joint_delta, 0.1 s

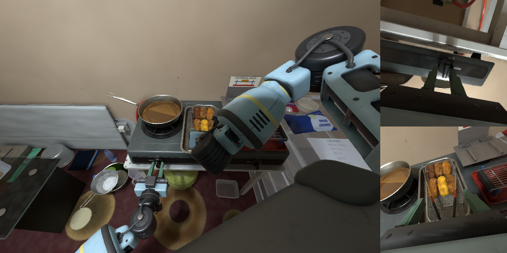R joints 137 32 -127 132 36 -99 -43, 509 -223 736, 70 -38 -60, -48 -88 0, 91. L joints 62 23 -77 99 -50 -47 -93, 525 -11 598, 89 -41 -20, 42 91 2, 28. Torso joints 248. Base. Head -24 49. Camera 233 -32 1145, 60 -27 -75, -41 -91 0

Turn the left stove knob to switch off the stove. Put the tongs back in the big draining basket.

R527493536552554452512500 L482524498543501485491500 B500500500
